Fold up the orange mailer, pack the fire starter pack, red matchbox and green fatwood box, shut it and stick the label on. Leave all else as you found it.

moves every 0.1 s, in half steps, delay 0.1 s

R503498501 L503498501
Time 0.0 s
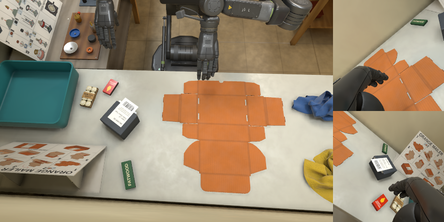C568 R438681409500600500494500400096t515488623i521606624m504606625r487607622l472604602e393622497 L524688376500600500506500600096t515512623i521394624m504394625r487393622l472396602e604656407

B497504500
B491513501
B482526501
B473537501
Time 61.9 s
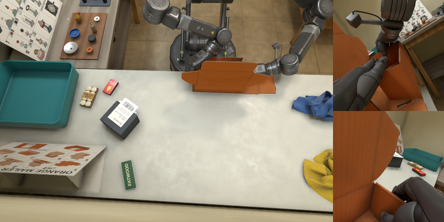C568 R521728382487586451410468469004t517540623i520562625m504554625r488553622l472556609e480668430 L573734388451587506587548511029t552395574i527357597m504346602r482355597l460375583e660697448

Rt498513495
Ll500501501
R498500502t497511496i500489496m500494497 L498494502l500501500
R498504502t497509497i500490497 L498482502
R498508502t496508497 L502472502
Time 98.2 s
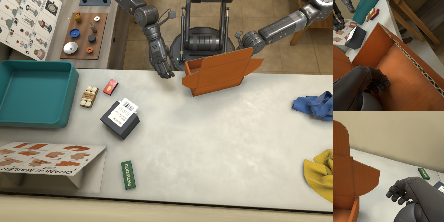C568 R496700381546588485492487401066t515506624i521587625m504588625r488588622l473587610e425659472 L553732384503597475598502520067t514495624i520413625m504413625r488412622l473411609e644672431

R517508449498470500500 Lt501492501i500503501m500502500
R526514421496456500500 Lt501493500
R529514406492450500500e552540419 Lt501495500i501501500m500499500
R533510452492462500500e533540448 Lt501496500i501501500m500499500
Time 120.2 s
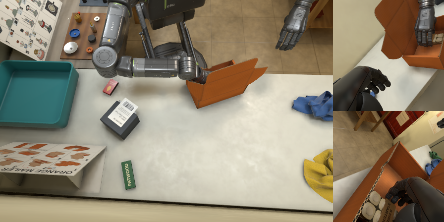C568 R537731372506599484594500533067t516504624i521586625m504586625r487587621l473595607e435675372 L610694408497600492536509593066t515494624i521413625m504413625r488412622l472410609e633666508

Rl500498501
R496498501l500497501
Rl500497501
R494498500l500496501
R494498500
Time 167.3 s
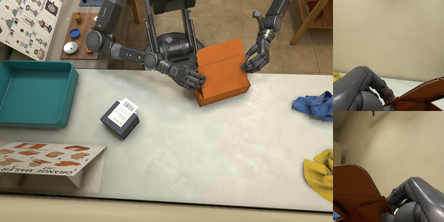C568 R527702368590542486521432430000t516540622i521554625m505555624r488556620l473554609e410712425 L570701381429551451475547585000t515466623i520452624m508449624r487445621l473451609e634690494

Rt500526487m500492496r500499500 L500508498t504468485i499517491m497511494
hold
hold
R500508498t500522490i498479490
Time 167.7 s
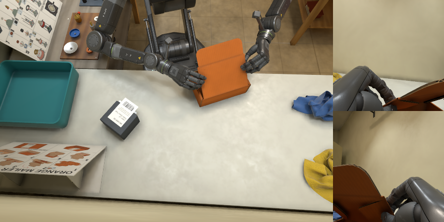C568 R527702368590542486521431431000t516540622i521554625m505555624r488555620l473554609e410713425 L570701381429551451475547585000t515466623i520452624m509449624r487444621l473451609e634690494

R498510500t500510497i499491497m500497499 Lt504468484m496512493r501505498
R496510499t500499500i500501500m500501500r500501500
R493510496m500501500l500501500 L501506496
R487510495t500498499i500501499m500501499r500502500l500503500
R477508493t499499499i500501499m500501499r500503500l500504500
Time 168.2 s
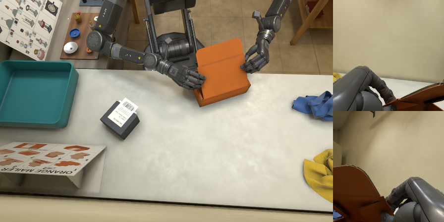C568 R526703368590542486521431431006t516538622i522558626m505559625r488556620l473554609e409713426 L570701381429551451475547585000t514466623i520453624m508449624r488444621l473451609e634690494

R465506490t499497500i500503499m500502499r500505500l500506500
R456504486t499489501i499510499m500509500r500511501l500510500
R446502484t500482502i499518499m500516501r500515501l500515500 Lt506468484i499515491m497513493
R434500482t500479502i499522499m500517501r500519501l500520500
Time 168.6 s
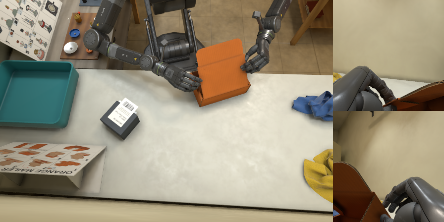C568 R520704366590542486521432430020t515531623i521565625m505565624r488565620l473563609e404710428 L570701381429551451475547585000t514466623i520453624m508449624r488445620l473451609e634690494

R419500476t500480501i500518500m500518500r500515501l498523500
R411496474499504504500t500486501i500511501m499513501r500514501l500517499 Li499515492m501512494
R434474485495520521500t500492500m499508500r500509500l500509499
R463450502491536543500
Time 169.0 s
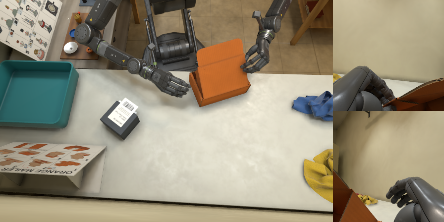C568 R505704361588544484521432430064t515508625i521587625m504586625r488584622l472588609e394703432 L570701380429550451475547585001t513466623i520453623m502447625r488445620l473451609e634690494

R488432516490548557500m500501500
R496428518490552563500
R518424520503546562500
R542420524515538561500
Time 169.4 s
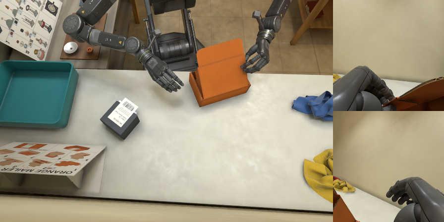C568 R501693362559569458523435427066t515506624i521588626m504588625r488588621l472590609e394687423 L570701380429550451475547584001t513466623i520453624m501447626r488445620l473451609e634690494

R572414528531526556500
R594414531543514548500
R610420532551506538500
R615432534553504528500e670398451
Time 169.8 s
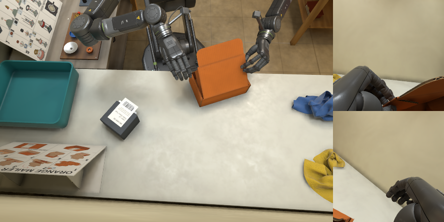C568 R513679368526591468529461412066t515506624i521588626m504588625r488588621l472590609e422668405 L570701380429550451475547584001t514466623i520453624m501447625r488445620l473451609e634690494

R622452539548502523500
R626476542541502517500 Lt507468485i499514492m504513492r501505498
R624510543528500512500
R614532541517500506500 Lm501514491
